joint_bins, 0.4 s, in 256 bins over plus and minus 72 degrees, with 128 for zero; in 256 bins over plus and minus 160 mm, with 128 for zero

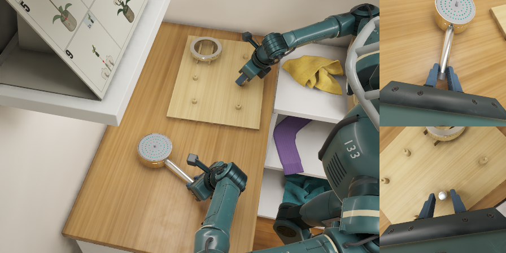R joints 25 76 -36 124 -128 78 65, 421 -374 49, 39 -15 -91, -36 -93 0, 37. L joints 87 32 -113 117 -141 58 80, 460 45 21, 52 -25 -81, -43 -90 0, 22. Torso joints 395. Base. Camera 283 620 1077, 19 -58 -80, -95 -31 0

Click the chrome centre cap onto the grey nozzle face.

127 128 127 127 127 127 128 86 128 128 128 128 128 128 128 0 128 128 128 128
